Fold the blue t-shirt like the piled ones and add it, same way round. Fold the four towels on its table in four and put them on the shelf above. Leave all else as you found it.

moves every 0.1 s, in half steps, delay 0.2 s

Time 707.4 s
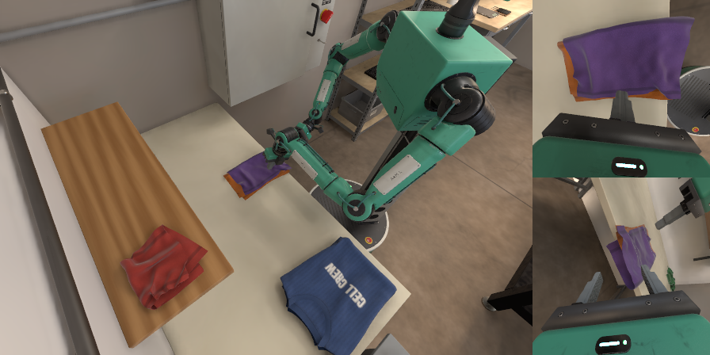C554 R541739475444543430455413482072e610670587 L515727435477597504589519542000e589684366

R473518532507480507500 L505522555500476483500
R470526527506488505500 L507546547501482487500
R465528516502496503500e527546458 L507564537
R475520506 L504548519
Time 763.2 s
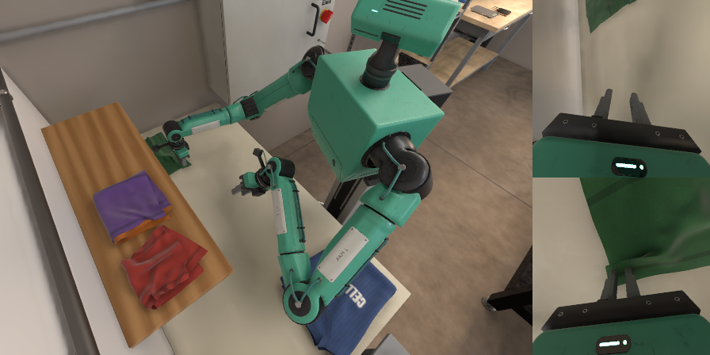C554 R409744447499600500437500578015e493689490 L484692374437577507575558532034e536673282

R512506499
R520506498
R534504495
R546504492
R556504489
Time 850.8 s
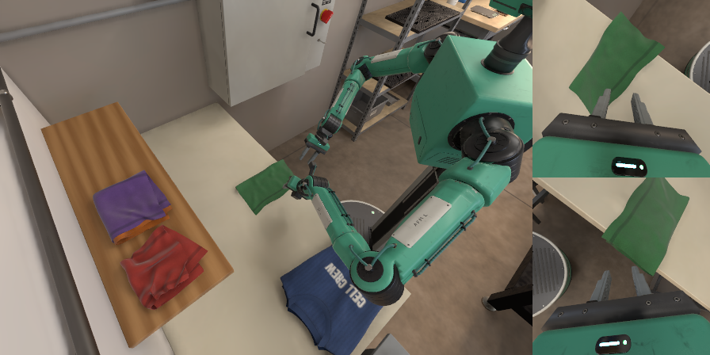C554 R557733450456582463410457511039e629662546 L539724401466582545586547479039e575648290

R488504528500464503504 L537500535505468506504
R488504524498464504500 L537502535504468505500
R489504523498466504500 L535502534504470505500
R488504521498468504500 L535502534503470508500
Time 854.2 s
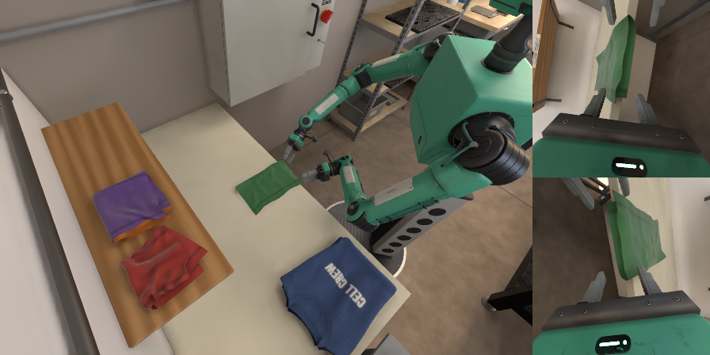C554 R537745458457553427457417465060e632671540 L558747431407531479527594521056e599696356

R485498479 L477500492
R486500481 L477500492
R486500478502500499504 L476500490
R488500477 L476498490e482492496
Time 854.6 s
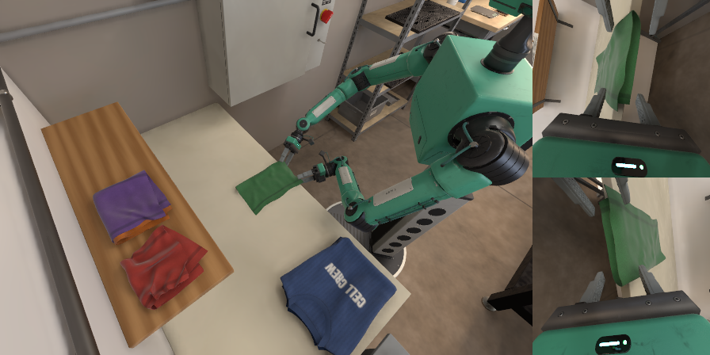C554 R533746453457553427457417465064e628673535 L552748429407531478526594521056e597694355

R489498478500500500488 L480496492500500500490
R495494486 L493490500
R500488497500500500472 L506484505503500500486
R508484504 L513478508
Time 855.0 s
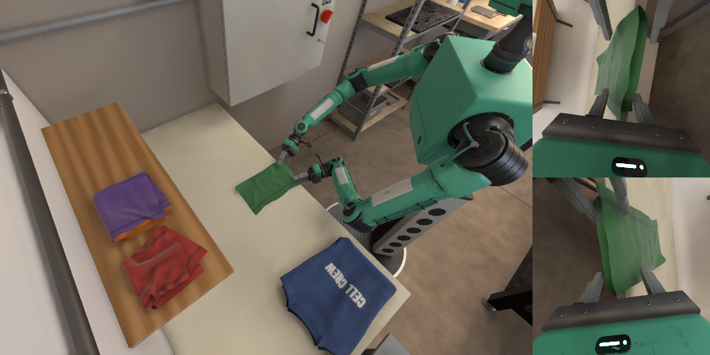C554 R530745449457553427456417465056e624674533 L547747428407531478527594521046e594693354

R511482505 L514466509
R511486502 L515464511
hold
hold
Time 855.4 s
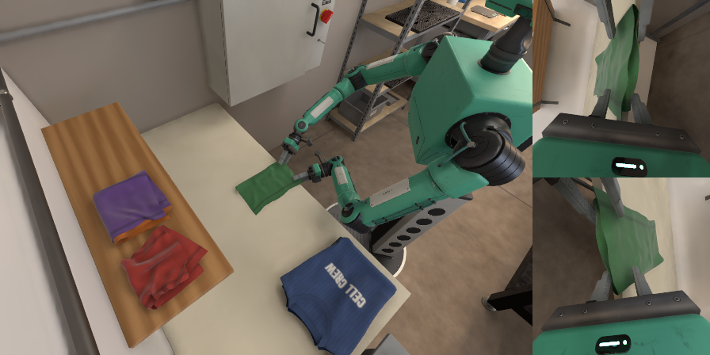C554 R531743450457554427456417465040e625671536 L548747428408533479528593522041e594694354

L517466510499500506500
hold
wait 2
R508494497
hold
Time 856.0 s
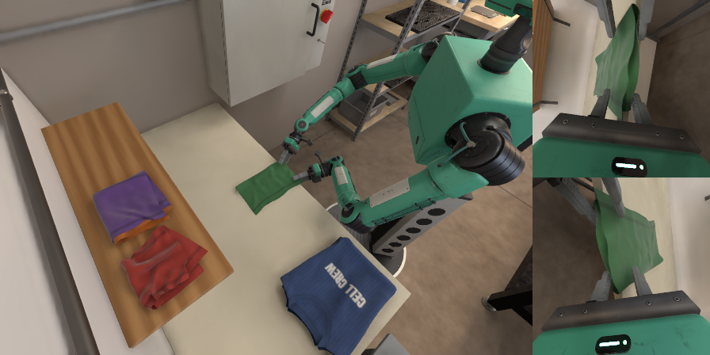C554 R531743450457554427456417465040e625671536 L548747428408533479528593522041e595693354

R508494497
hold
hold
R504496499
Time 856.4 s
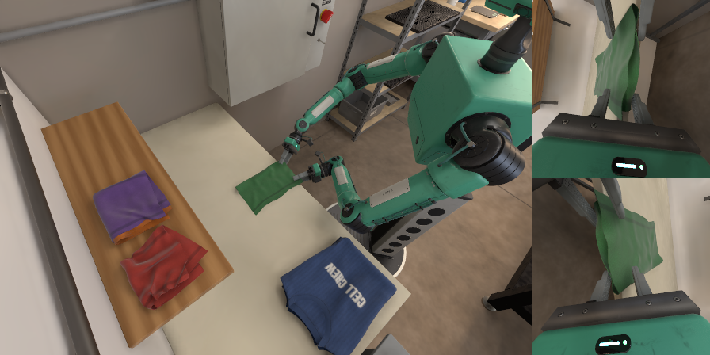C554 R532743450457554427456417465040e626671536 L548747428408533479528593522041e595693354

hold
hold
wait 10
L515478511499500506510
L515488511499500506517
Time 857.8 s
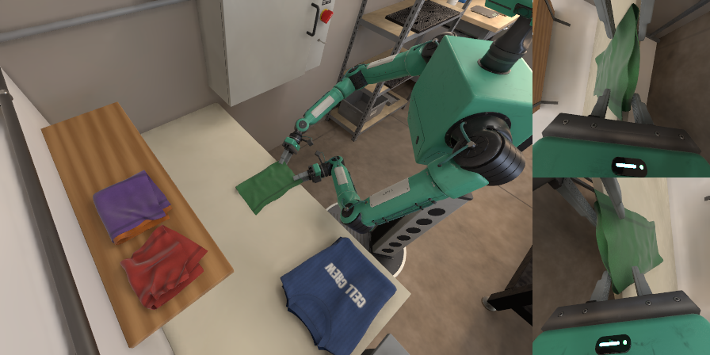C554 R532743450457554427456417465040e626671536 L548747428408533479528593522041e595693354

L512508503
L498524497
L494516495
L498506497
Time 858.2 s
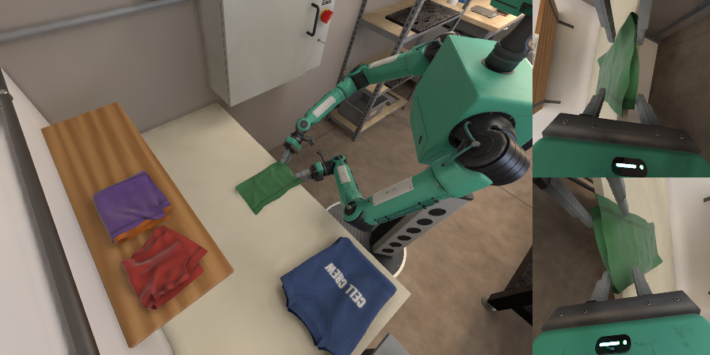C554 R533743450457553427457417465040e626672535 L550747430407531479526594522058e596694356

hold
hold
hold
hold
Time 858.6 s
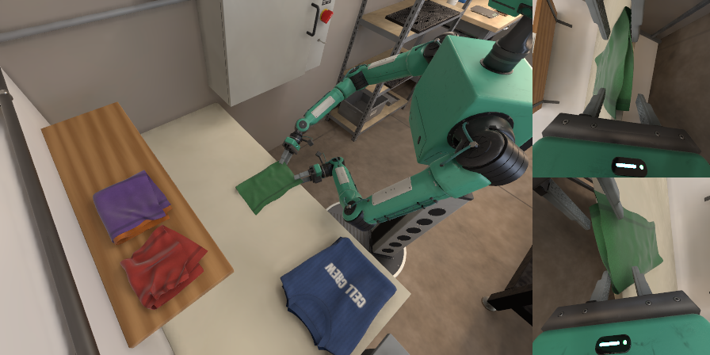C554 R532743450457553427456417465040e625672536 L549749429407531478526594522058e596694356

L500496497
hold
hold
hold
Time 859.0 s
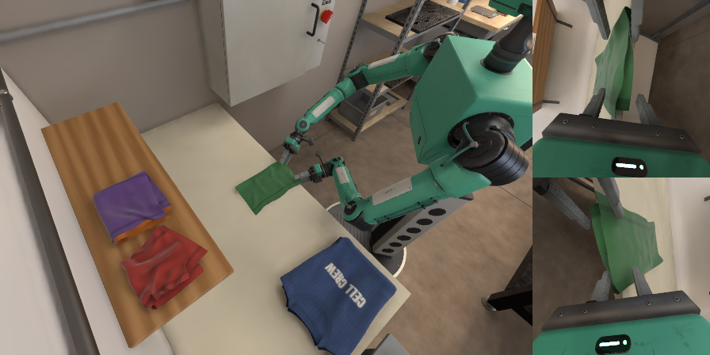C554 R532743450457553427456417465040e625672536 L549749429407531479526594522058e596694356

L498496497
L495492494
L493490493
L493490493
L494492495
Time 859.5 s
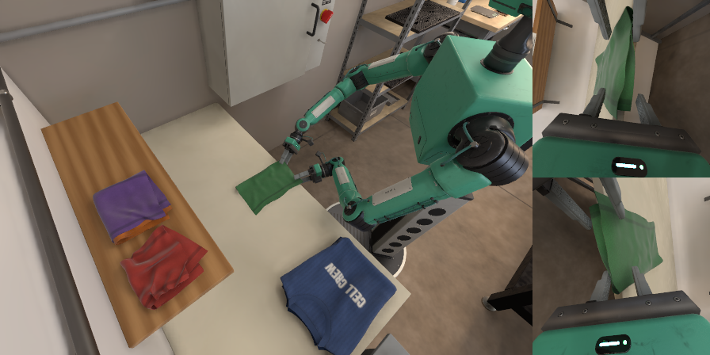C554 R532743450457553427456417465040e625672536 L548748429407531479526594522058e596694355

L499490496
L503488500500502500500
L507488503
L507490503
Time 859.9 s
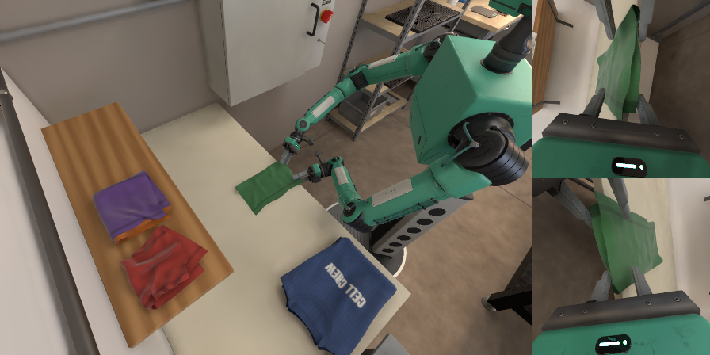C554 R532743450457553427456417465040e625671536 L547746428407531479526594522058e595693354

L510490503
L508490504e495496506
L507490503
L506488501
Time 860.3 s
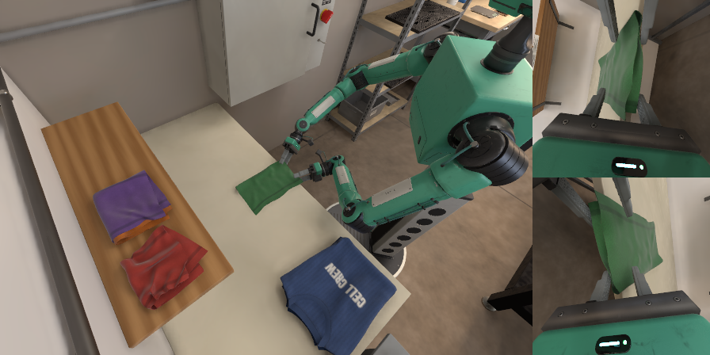C554 R532743450457553427456417465040e625671536 L549745429407531479527594521058e594693354

L506488501
L504488502
L504486502
L503486500
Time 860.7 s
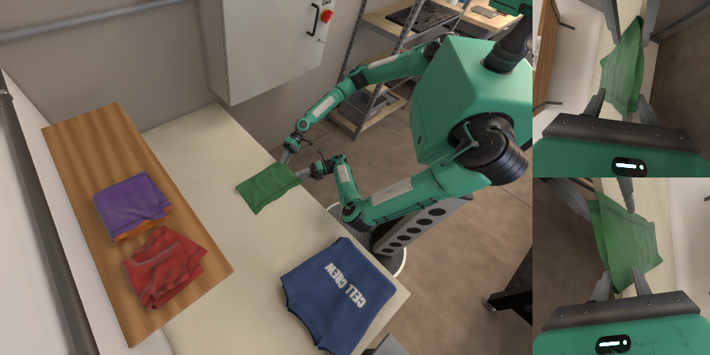C554 R532743450457553427456417465040e625671536 L550743430407531479527594521058e594693355

L502486499
L500488497
hold
hold
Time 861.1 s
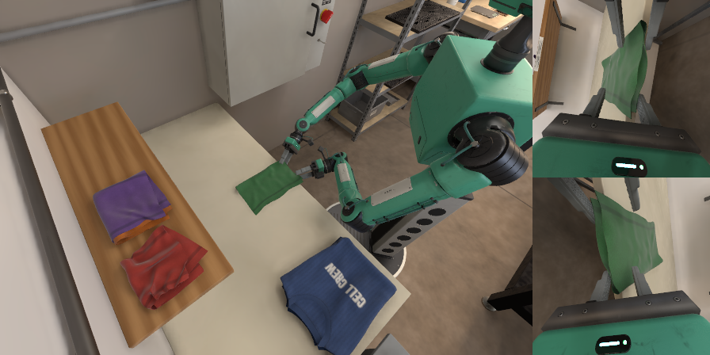C554 R532743450457553427456417465040e625671536 L550741430407531479527594521058e594693354

hold
L499498496502500499497
R500496497501500502497 L498498494
R499496496 L495500494500498500497
R499498496501500502495 L495500494500498500494
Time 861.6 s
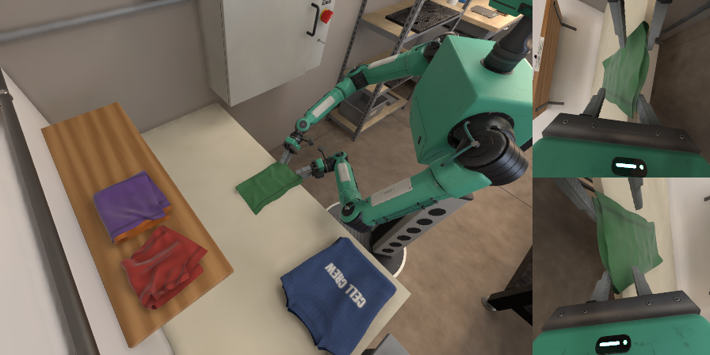C554 R532743450457553427456417465039e625671536 L549740430407532479527594522055e593693353

R500498497500500500500 L499502496500500500500
R502498499500500500494 L503504498500500500494
L504506499
R503498500500500500494 L503504500500500500494
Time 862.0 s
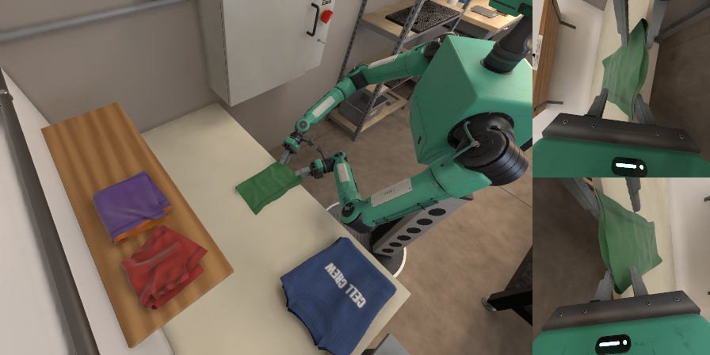C554 R532743450457553427457417465026e625671535 L549740429408532479527594522043e593693354

L503506500
R502498499500500500494 L504506499500500500494
R503500498 L504506499
R504500499500500500495 L504504499500500500494
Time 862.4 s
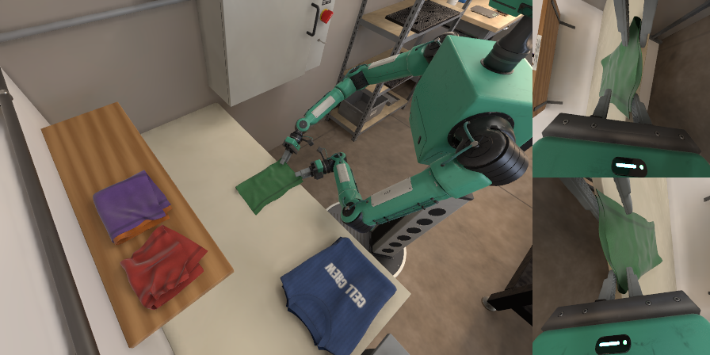C554 R532743450457553427457417465014e625672536 L549742430408532479527594522031e594693354

R506500501 L504504499
R504500502500500500497 L503504500500500500494
L503504500
R502498499500500500497 L502500499501500502494
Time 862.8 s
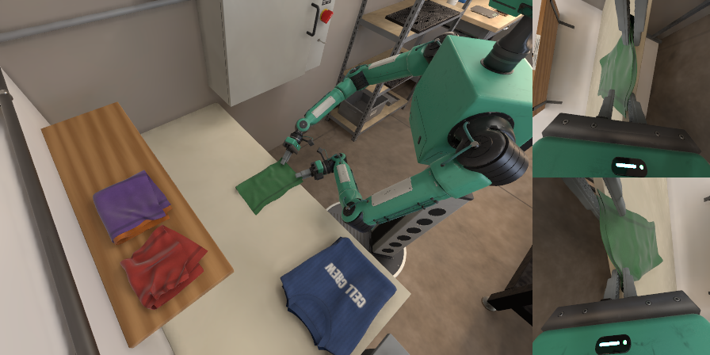C554 R532743451457553427457417465003e626672536 L550743430408532478527594522019e595693355

hold
L500498497500500500496
R502500499503500500504
L502498499500500500497
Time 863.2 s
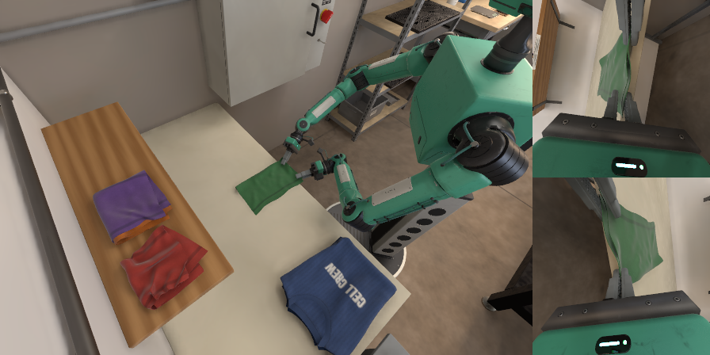C554 R532743451457553427457417465003e626672536 L550744430407531478526594522007e595694355

hold
R500498497500500500500
hold
L500498497502500499497
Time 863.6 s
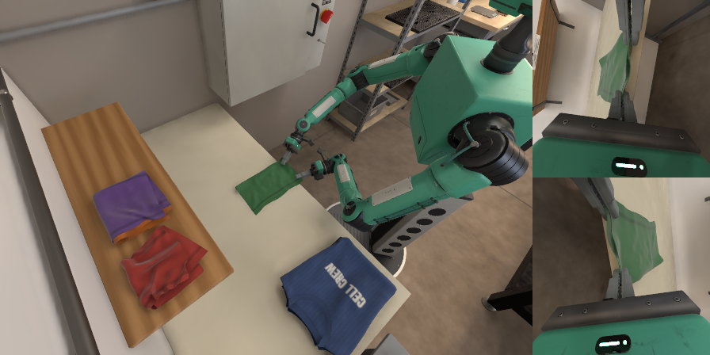C554 R532743451457554427457417464003e626672536 L550744430407531478527594522003e595693355

hold
hold
L502498499500500500504
hold
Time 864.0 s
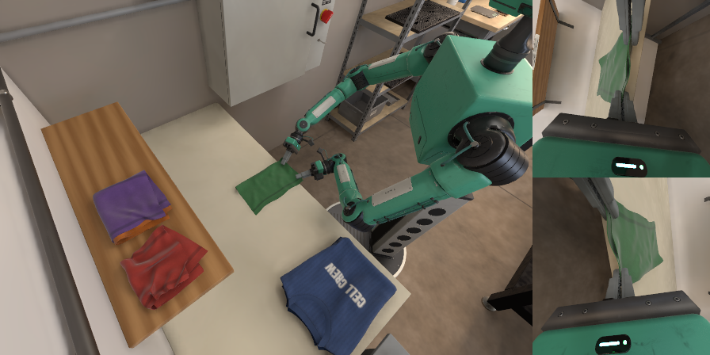C554 R532743451457553427457417465003e626672536 L550744430408532479527594522003e595693355

hold
R499500498 L502500499
Re490498497
R499500498
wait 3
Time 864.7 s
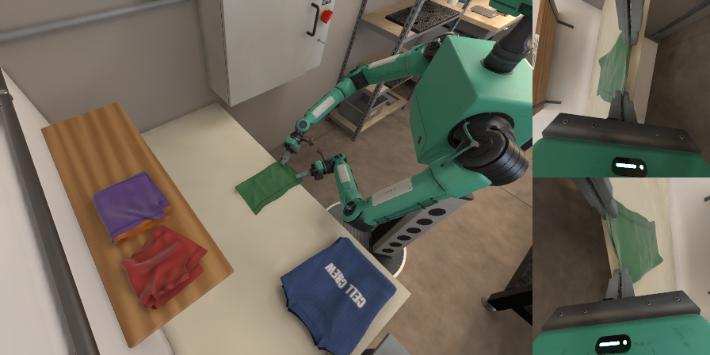C554 R532743451457553427457417465003e625672536 L550744430408532479527594522003e595694355

R498470497505500494500 L496468495507502493500
R494440495511500487500 L493438493512502486500e469484463
R492424496512502486500 L488426494514502482500e465478461
R494426502509506486500 L486428498513504483500e469480468
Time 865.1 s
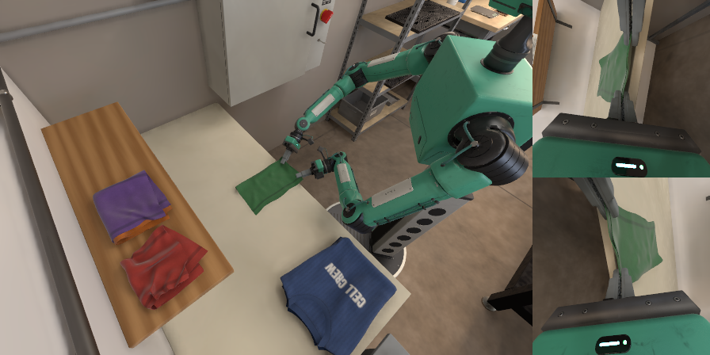C554 R531740451458556429455419463003e623669537 L549740430409536480531592525003e594693353

R494426509509508489500 L482428503513506483500e471480474
R490426517509510489500e450394519 L480428510511506485500e469480481
R485428521509510489500e462408513 L476430515510506483500e469478491
R484432522509510489500 L475432516508508484500
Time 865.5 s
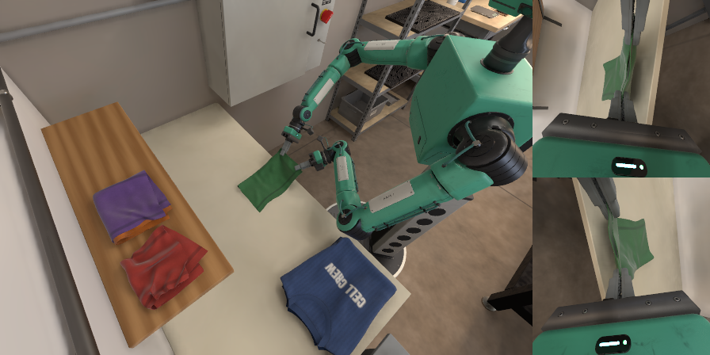C554 R529722453460566436445427460003e607640545 L545723431414550488545583532003e586688345

R482434526509510491500 L474432522509508486500
R478434528509512491500 L474432526511508485500
R479434530507512493500 L475434528508508484500
R479434532506514495500e501452512 L475434530505510486500
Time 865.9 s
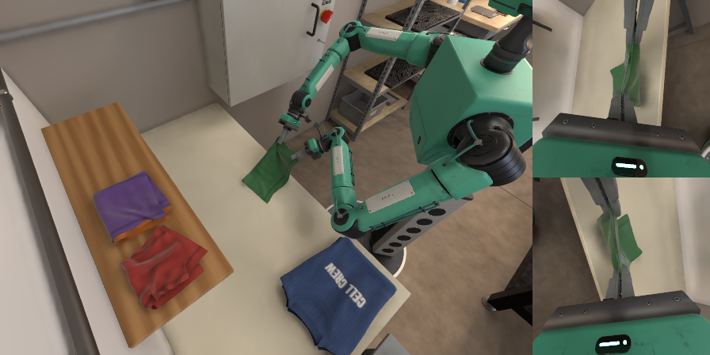C554 R525708459460572443437434460003e605626548 L539709435421561497556575535003e580683345

R481438536505514496500e504454512 L476436535505510489500
R482438540505514496500 L475438538505510489500
R484442543505514496500 L475440540505510489500e466468532
R485442548503514498500 L474442543505510489500
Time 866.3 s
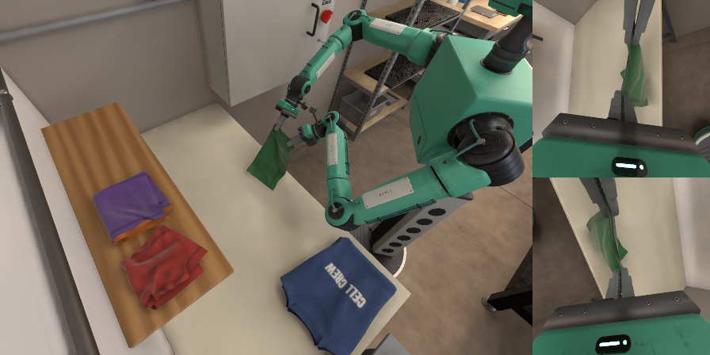C554 R520695467457576450431437465003e607616552 L533695443427568505565568533003e574678350

R486444552503514498500 L473444544502512489500
R487448557503514498500 L475448548502512489500
R488452558505512496500 L476450552504512492500
R488456563504512495500 L478454555504512495500
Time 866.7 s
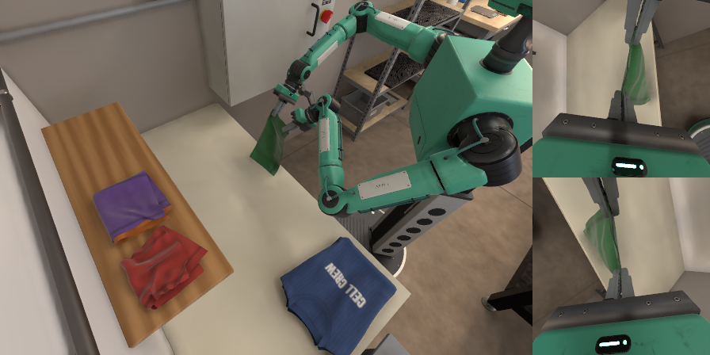C554 R517684478454577457426439471003e612610556 L527684453433574512573562529003e568671358

R492460565502512496500e523478515 L483460559502512496500
R496464570502512496500e524482517 L487464564502512496500
R500468572502512496500e528488515 L492468567501512494500
R499472567502512496500e524492512 L492472565502510496500
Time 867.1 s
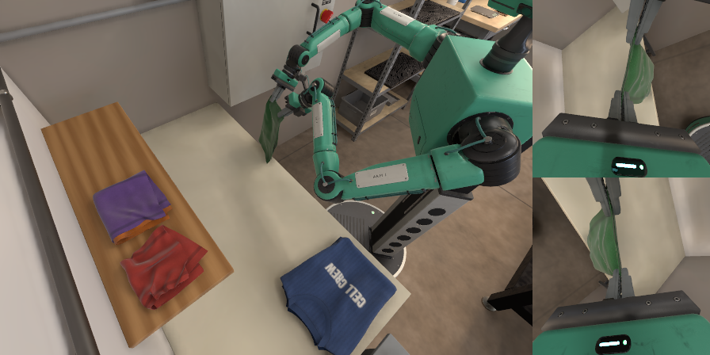C554 R515675493453580462422442476003e617606560 L523675467438576519578558523003e564665369

R502484540e512496506 L495482538502506499500
R501494512e499496498 L500494510
Re496498498
hold
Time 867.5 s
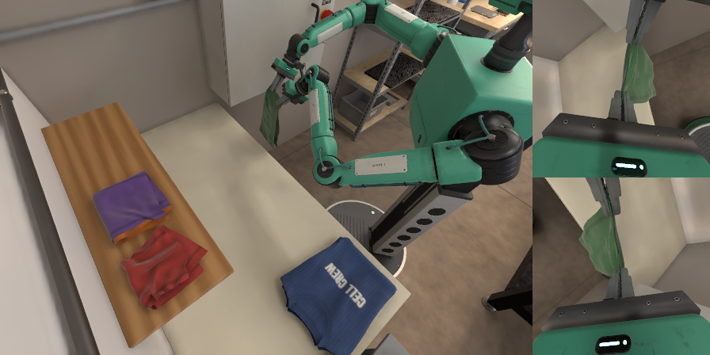C554 R515672503453581465420444480003e621604562 L521672476440577523580556520003e564661376

hold
Re498520501
Re504544502 Le501500502
Re506558501
